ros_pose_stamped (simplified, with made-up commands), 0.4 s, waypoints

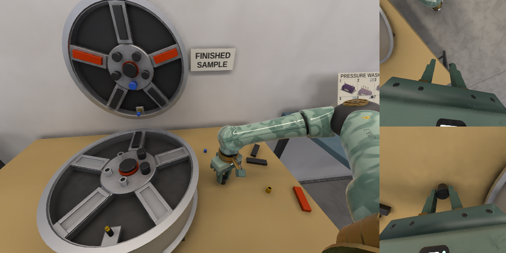R 430 -357 25, -1 0 -100, 6 100 0, 29. L 385 423 269, -1 0 -100, -28 96 0, 35. Base. Head -32 34. Camera 186 -47 528, 71 -44 -56, -52 -85 0
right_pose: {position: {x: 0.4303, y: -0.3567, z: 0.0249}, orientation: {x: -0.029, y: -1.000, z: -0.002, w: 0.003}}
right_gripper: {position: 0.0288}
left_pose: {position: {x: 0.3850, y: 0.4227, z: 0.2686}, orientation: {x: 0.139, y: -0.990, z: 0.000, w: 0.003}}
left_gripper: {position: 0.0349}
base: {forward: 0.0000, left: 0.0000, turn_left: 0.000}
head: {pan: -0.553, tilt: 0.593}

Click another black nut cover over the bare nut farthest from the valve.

right_pose: {position: {x: 0.4472, y: -0.3263, z: 0.1639}, orientation: {x: -0.029, y: -1.000, z: 0.001, w: 0.002}}
right_gripper: {position: 0.0000}
left_pose: {position: {x: 0.3850, y: 0.4228, z: 0.2686}, orientation: {x: 0.139, y: -0.990, z: 0.000, w: 0.003}}
